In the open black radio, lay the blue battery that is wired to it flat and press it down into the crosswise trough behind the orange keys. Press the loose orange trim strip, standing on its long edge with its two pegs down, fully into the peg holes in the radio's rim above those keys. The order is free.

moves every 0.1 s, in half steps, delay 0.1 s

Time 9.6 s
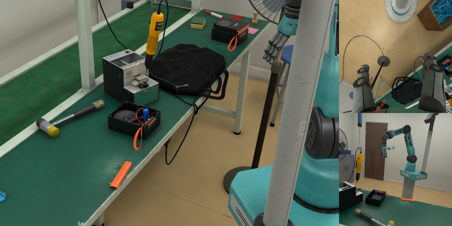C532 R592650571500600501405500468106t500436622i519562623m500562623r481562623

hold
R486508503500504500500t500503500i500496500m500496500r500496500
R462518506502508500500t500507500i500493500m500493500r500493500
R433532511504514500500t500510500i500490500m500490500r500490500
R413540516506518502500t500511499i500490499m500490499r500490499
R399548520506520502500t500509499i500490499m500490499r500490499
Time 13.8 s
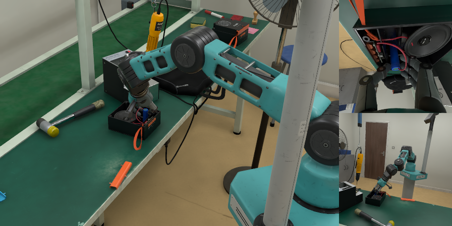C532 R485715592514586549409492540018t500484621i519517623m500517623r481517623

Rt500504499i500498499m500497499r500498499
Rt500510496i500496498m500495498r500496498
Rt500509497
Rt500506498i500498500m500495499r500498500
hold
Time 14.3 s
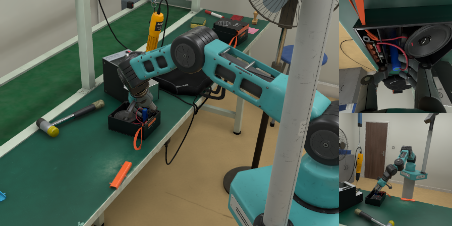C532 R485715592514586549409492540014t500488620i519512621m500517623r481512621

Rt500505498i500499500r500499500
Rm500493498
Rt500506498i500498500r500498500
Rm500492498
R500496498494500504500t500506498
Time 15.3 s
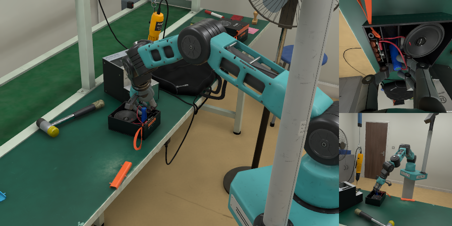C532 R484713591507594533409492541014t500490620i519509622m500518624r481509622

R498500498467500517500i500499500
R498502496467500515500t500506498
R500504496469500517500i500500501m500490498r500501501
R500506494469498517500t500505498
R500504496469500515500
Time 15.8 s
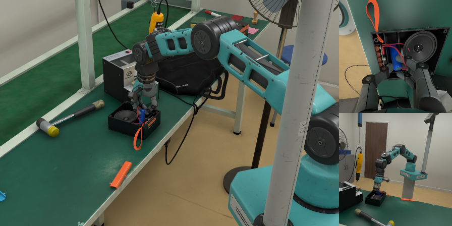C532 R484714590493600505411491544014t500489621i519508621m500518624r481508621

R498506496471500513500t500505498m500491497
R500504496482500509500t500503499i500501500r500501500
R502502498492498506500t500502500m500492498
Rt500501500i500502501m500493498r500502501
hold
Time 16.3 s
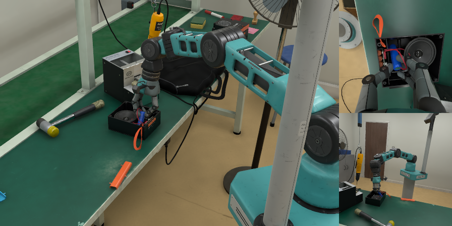C532 R483715588483598486411491545014t500489621i519509622m500517624r481509622

hold
Rt500502499i500501500
Rt500501500i500502500m500495499r500501500
Rt500497500i500505500m500499499r500505500
Rt500493500i500508500m500502499r500508500
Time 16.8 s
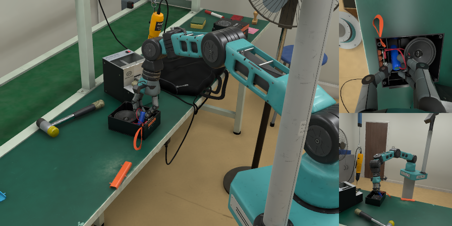C532 R484715588483597485411491545015t500487622i519510623m500517624r481511623

Rt500492500i500508500m500504499r500508500
Rr500506500
hold
Rm500501500
Rt500500499
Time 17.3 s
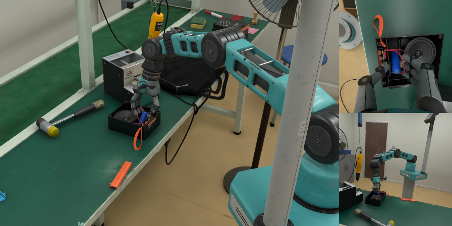C532 R484715588483597485411491545025t500480622i519519623m500520623r481519623

R500494498t500497500i500503500m500503500r500503500
R504484496502500498500t500493500i500507500m500506500r500507500
R510482490510502494500t500490500i500510500m500509500r500510500
R523490485518502491500t500488500i500511500m500511500r500511500
R529496481523500489500t500490500i500510500m500510500r500509500
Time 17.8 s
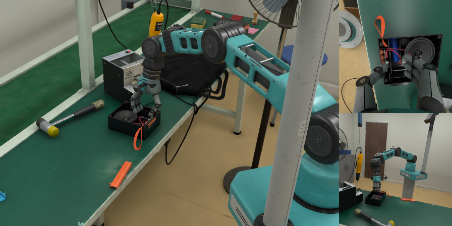C532 R484712587484598488411491545036t500474622i519525623m500525623r481525623

R531500483523500489500r500506500
R523500487516500491500
Ri500501500
R502500498502500498500
Rt500499500
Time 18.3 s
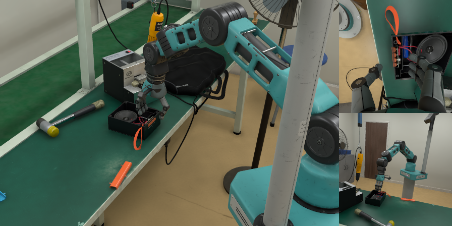C532 R491712584492600504411491544055t500465622i519535623m500535623r481534623

R500500500
R500512500
R498530500
R498540500
R500540500
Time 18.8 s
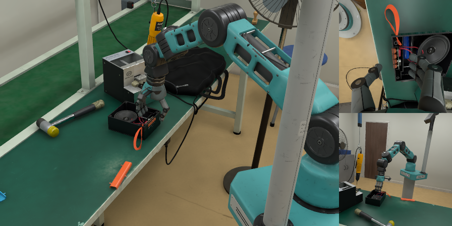C532 R491715584492600504410491544056t500464622i519534623m500535623r481534623

R502536500
R502528500
R502520500
R502514502
R504510506
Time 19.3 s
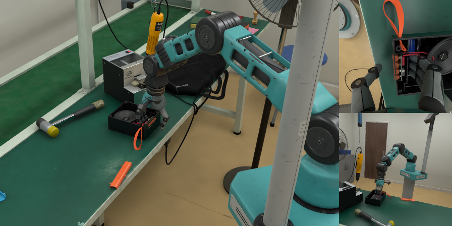C532 R491723584492600504410491544056t500464622i519534623m500535623r481534623

R506510510
R506510508
R506514506m500499500
Rm500498500
hold
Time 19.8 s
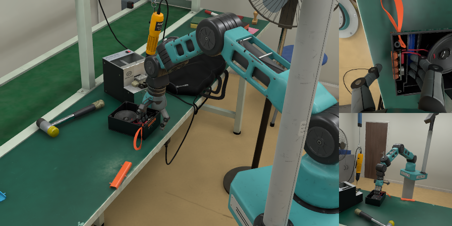C532 R491724586491600504410490543057t500464622i519536623m500536623r481534623

R504508498m500497500
Ri500498501
hold
R504494498m500496501
R504474498i500497501
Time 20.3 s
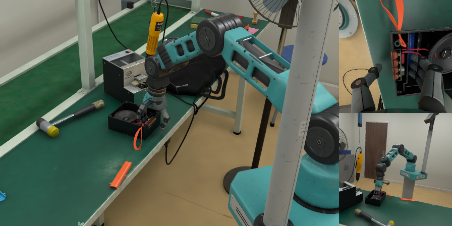C532 R491724586491599504410490543057t500464622i519536623m500536623r481534623

R502450500
R500434500i500500499m500501500
R498430494500496500500i500501499
R497432486502488502500
R490444462506468508500t500497500i500504500m500504500r500504500
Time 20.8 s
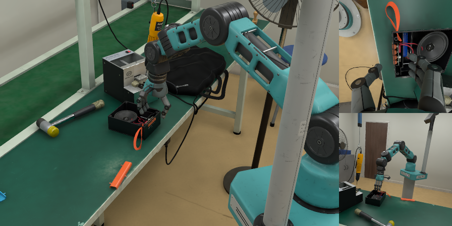C532 R492710585491600504410491542055t500464622i519534623m500534624r481534623

R481462429509444512500t500493500i500507500m500507500r500507500
R476478407515428517500t500490500i500510500m500510500r500510500
R473486397519422519500t500488500i500511500m500511500r500511500
R473498393523420517500t500487500i500512500m500512500r500512500
R469512389527420517500t500486500i500512500m500512500r500512500
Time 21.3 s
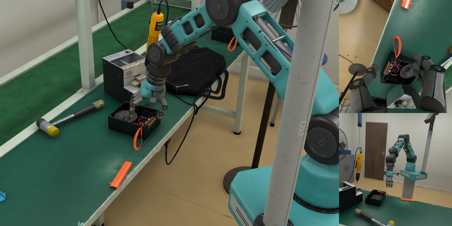C532 R486702565475597508404476486076t500455622i519545623m500545624r481545623

R469526387529422515500t500489500i500512500m500512499r500512500
R469536385533426515500t500487499i500511500m500512499
R469544387535430514500t500492500r500508500
R471548391535434514500t500494500i500504500
R474544409530446509500t500497500
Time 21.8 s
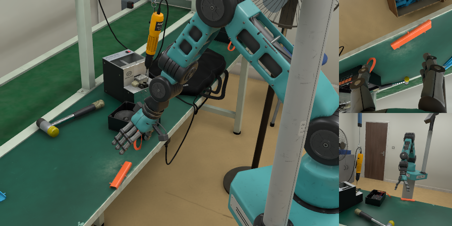C532 R477710535456589512439481423106t500438622i519562623m500562623r481561623

R481534433524460507500
R488520459516476505500
hold
hold
hold
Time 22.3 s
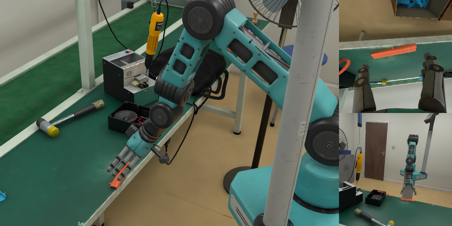C532 R474716522449585514462492408106t500436622i519563623m500563623r481563623

hold
Rt500498499i500503499m500502499r500502499
R500500500t500489494i500511494m500511495r500511494
Rt500479485i500522486m500522486r500522486
Rt500474480i500526481m500526481r500527481
Rt500479481i500521483m500521483r500521483
Rr500513488
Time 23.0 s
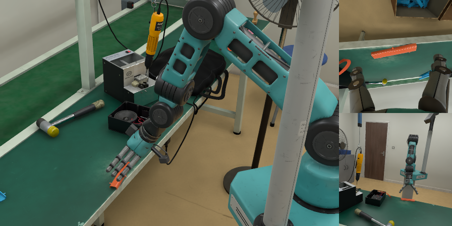C532 R474716522449585514461491408106t500420612i519581612m500581612r481581613

hold
hold
R500502500m500500501r500500501
R492518504t500502501i500497503m500496504r500496504
R486534507t500505505i500493507m500493507r500493507
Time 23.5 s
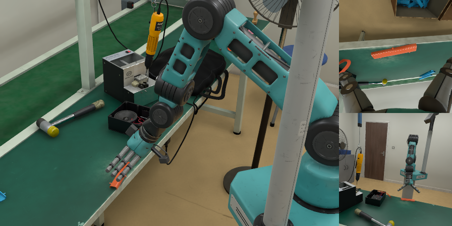C532 R474717522449585514461491408106t500408601i519593602m500591604r481591603

R484540509t500508507i500489508m500491506r500491506
R486536507t500506505i500488509m500488508r500489508
R488532505i500496503m500496503r500496503
R490526504t500501500i500496503m500497502r500496503
R494516502t500503502i500497502m500497502r500497502
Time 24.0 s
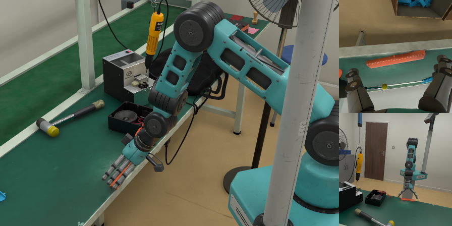C532 R470726524449585514461491408106t500419611i519581612m500580612r481581612

Rt500498498i500495503m500495503r500495503
Rt500501501i500501499m500501499r500501499
Rt500504503i500499501m500499501r500499501
Rt500508506i500496503m500496503r500496503
Rt500510507i500492506m500491506r500492506
Rt500512508i500489507m500489507r500489507
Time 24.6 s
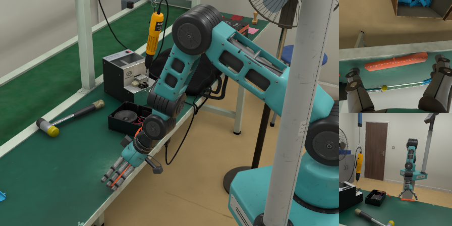C532 R469727524449585514461491408106t500422613i519577614m500577614r481577614

Rt500512507i500488507m500488507r500488507
Rm500489505
Ri500494503m500496503r500494503
Rt500500499i500499500m500497501r500495501
Rt500501500i500497501m500497501r500499500
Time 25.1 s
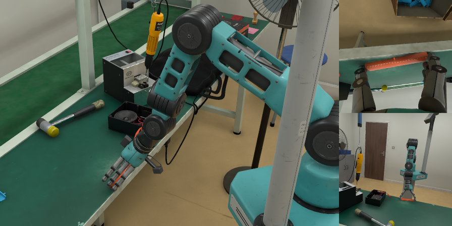C532 R469727524449585514461491408106t500433620i519567621m500563623r481564622

Rt500505502i500495502m500495501r500499500
Rt500509504i500493503m500494502r500498501
Rt500510504
Rt500511505i500492504r500496502
Rt500512505i500490504m500495500r500496501
Ri500489505
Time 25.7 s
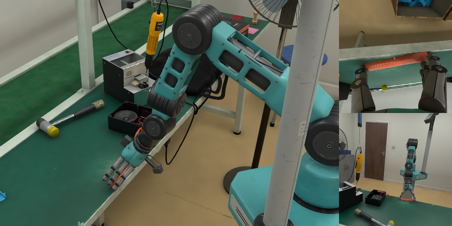C532 R469727524449585514461491408106t500434621i519567621m500559624r481559624

Ri500488505
hold
R500498500498502500500
R498480508496506502500
R493458520494514504500t500509504i500489504m500499501
R491442534488526507500t500507503i500490504m500498501
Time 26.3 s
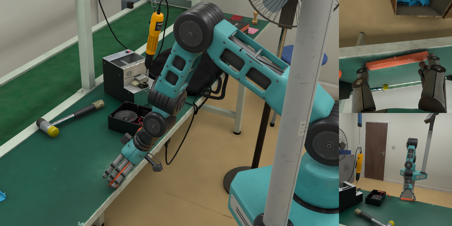C532 R469724525449585514458489410105t500436621i519568621m500555624r481556625

R492440542479540511500
R494452550471552517500t500508503i500487505m500497501
R496468552467560519500r500500501
R498478554465564520500t500509503i500485505m500497500r500499500
R496480552465564522500m500498500
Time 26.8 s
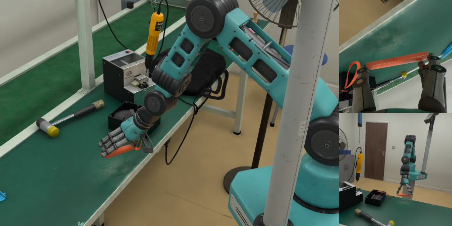C532 R467712537445581517429464440103t500436622i519568621m500553625r481557625

R498482554463562522500
R498482552461562524500
R498482552461562524500i500487505m500501500
R500482550461560524500
R504484550459560526500
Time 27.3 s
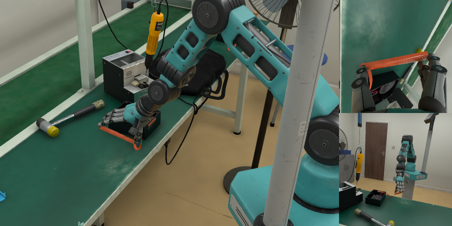C532 R467707551439576523422437502102t500435621i519567621m500553624r481555625

R508486548459560528500
R512488545457558528500t500507503i500487505r500501500
R516490541457556528500
R522492539457556528500
R524494535455554530500t500508503i500486505m500499500
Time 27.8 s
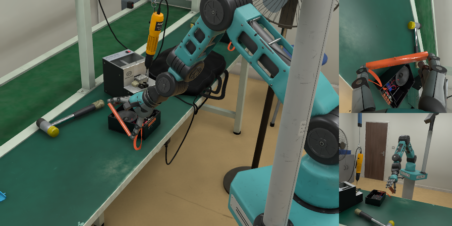C532 R470704563434570528456434561103t500435621i519567621m500553624r481556625

R533496533455554530500
R537498532455552530500
R537498530453552532500
R539500530453550532500
R541500528452550534500
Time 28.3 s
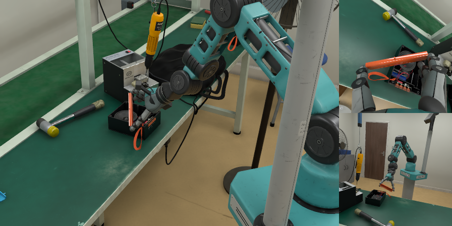C532 R478703572430563533510463593103t500435621i519567621m500553624r481556625

R541502530452548534500
R543514532459540530500
R543528532465532524500
R539536530475522517500
R531532523486514509500
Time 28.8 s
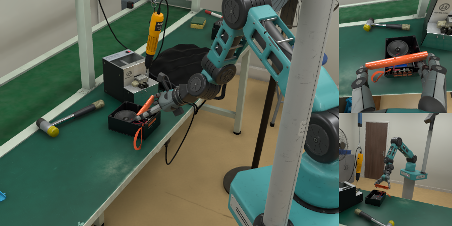C532 R489707580427557536548506588103t500435621i519567621m500553624r481556625

R519520515494508504500
R506508504498502502500
hold
hold
R502506500498500496500
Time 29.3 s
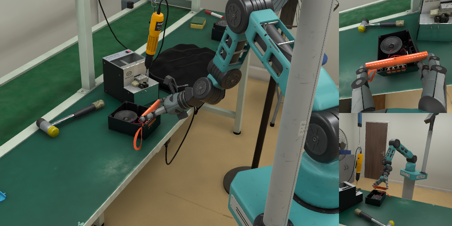C532 R493710583426557537551512585103t500435621i519567621m500553624r481556625

R502510500496502492500
R502510498496502494500
R500510498498500496500
R500508500498500498500
R498506500
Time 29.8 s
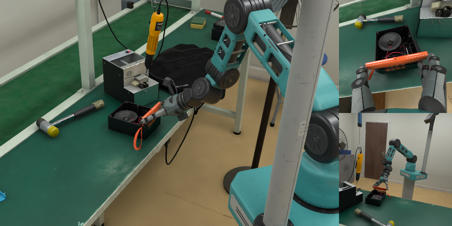C532 R493713582429561536552511584103t500435621i519567621m500553624r481556625

R500506500
R500506500
hold
hold
hold
Rt500504502i500493503
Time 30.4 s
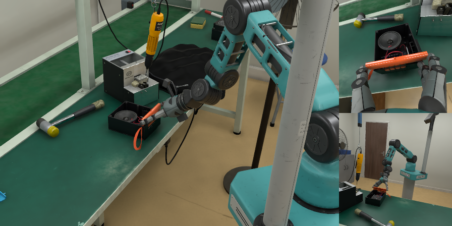C532 R493714582429561536552512584103t500435621i519567621m500552624r481556625

Rt500501500i500500501
Rt500499500i500501500m500501500r500501500
Ri500500499
Rt500499500i500500499m500502500r500502500
Rt500499499i500501499m500502500r500502500
Rt500496497i500505496m500506500r500506498
Rt500493495i500507495m500513496r500511495
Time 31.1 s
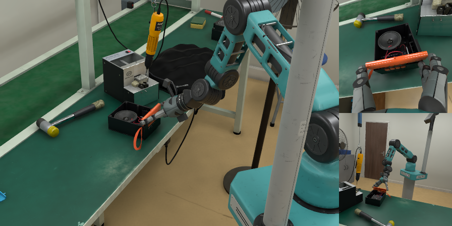C532 R493714582429561536553512584106t500433620i519569620m500554624r481558624

Rt500493495i500508494m500516493r500512493
Rt500495497i500505497r500510495
Ri500501500m500508496
Ri500498501m500504498r500503498
Ri500497502
